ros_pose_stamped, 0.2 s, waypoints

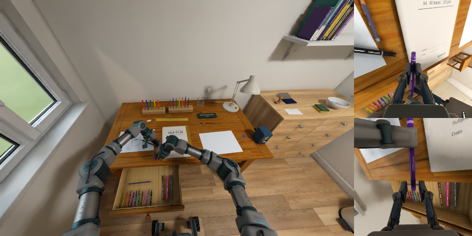R 535 103 178, 9 48 -87, -19 -85 -49, 28. L 632 95 174, -12 -48 -87, -18 -85 50, 10. Base. Camera 143 -4 926, 71 -5 -70, -7 -100 0
right_pose: {position: {x: 0.5352, y: 0.1032, z: 0.1777}, orientation: {x: -0.961, y: 0.105, z: -0.022, w: 0.254}}
right_gripper: {position: 0.0282}
left_pose: {position: {x: 0.6323, y: 0.0949, z: 0.1736}, orientation: {x: 0.961, y: -0.100, z: -0.034, w: 0.255}}
left_gripper: {position: 0.0098}
base: {forward: 0.0000, left: 0.0000, turn_left: 0.000}

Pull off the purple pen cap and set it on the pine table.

right_pose: {position: {x: 0.5355, y: 0.1071, z: 0.1697}, orientation: {x: -0.963, y: 0.102, z: -0.023, w: 0.248}}
left_pose: {position: {x: 0.6323, y: 0.0947, z: 0.1738}, orientation: {x: 0.961, y: -0.100, z: -0.034, w: 0.256}}
left_gripper: {position: 0.0000}
base: {forward: 0.0004, left: 0.0001, turn_left: 0.000}
